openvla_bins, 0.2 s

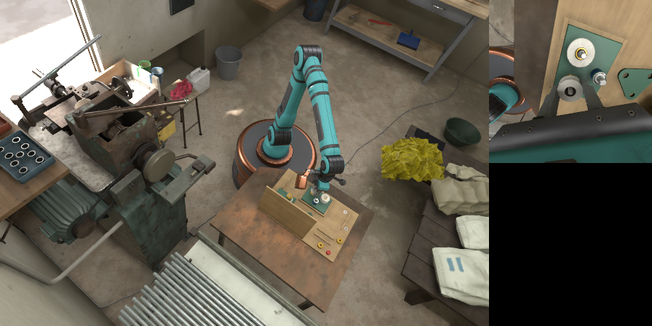R 353 133 1445, -13 56 82, -11 81 -57, 42. Base. Camera 2077, 13 -56 -82

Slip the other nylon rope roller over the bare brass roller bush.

127 131 133 128 128 128 74 128 128 128
